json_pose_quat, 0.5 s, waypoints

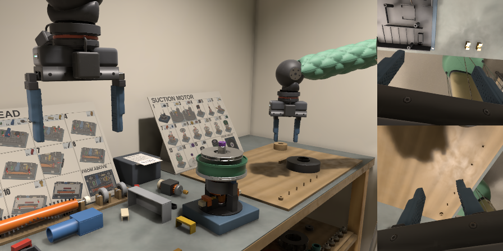R 590 -313 971, 0 1 -100, -70 -72 0, 51. L 456 407 1107, 0 0 -100, 0 -100 0, 110. Base. Camera -29 580 1204, 77 -61 -18, -62 -79 1
{"right": {"position": [0.590, -0.313, 0.971], "rotation": [0.002, -0.926, 0.377, 0.003], "gripper": 0.051}, "left": {"position": [0.456, 0.407, 1.107], "rotation": [0.000, 1.000, 0.000, -0.001], "gripper": 0.110}, "base": [0.000, 0.000, 0.000]}

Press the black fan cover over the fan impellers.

{"right": {"position": [0.618, -0.471, 0.919], "rotation": [0.001, -0.926, 0.377, 0.001], "gripper": 0.057}, "left": {"position": [0.456, 0.406, 1.107], "rotation": [-0.001, 1.000, 0.000, -0.001]}}
